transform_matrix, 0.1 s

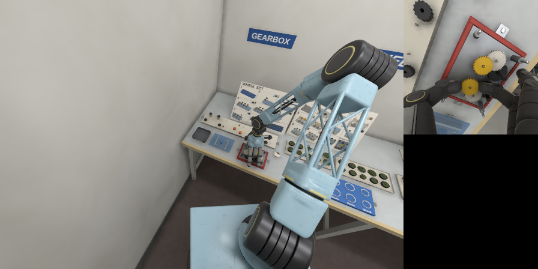R 590 -160 16, -5 0 -100, -100 6 5, 31, tips 0 -29 158, 30 105 171, 0 25 160, -30 106 171. Base. Camera 16 199 931, 63 -3 -78, -5 -100 0
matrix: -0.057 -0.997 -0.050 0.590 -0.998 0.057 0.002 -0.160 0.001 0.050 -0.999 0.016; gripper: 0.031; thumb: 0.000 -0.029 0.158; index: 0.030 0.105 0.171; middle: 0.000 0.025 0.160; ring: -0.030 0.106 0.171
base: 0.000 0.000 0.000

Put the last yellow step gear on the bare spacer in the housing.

matrix: -0.057 -0.997 -0.050 0.590 -0.998 0.057 0.002 -0.161 0.001 0.050 -0.999 0.015; thumb: 0.000 -0.030 0.158; middle: 0.000 0.026 0.160; ring: -0.030 0.106 0.170
